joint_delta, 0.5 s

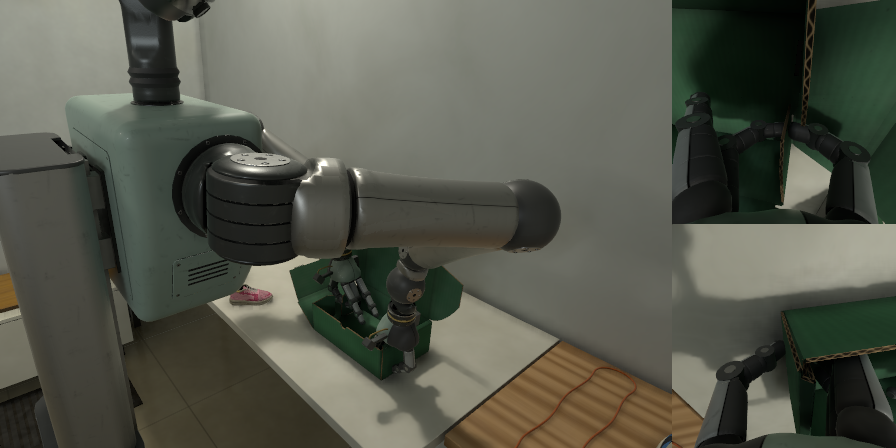R joints 86 28 -123 103 -49 -13 71, 471 -110 22, 8 12 -99, -1 99 11, 6, tips 0 -5 140, 23 18 145, 0 19 145, -23 19 145. L joints 85 29 -117 91 -51 -4 61, 533 128 35, 5 -15 -99, 0 99 -15, 0, tips 0 13 129, 23 -86 142, 0 -4 130, -23 -89 140. Torso joints 812. Base. Camera -161 -653 702, 59 71 -38, 78 -63 2

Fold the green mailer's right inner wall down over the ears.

R498499501497503501499494t500512496i500489496m500490497r500487496 L498500499498502502496516t500509500i500492496m500488500r500494496 B500500500
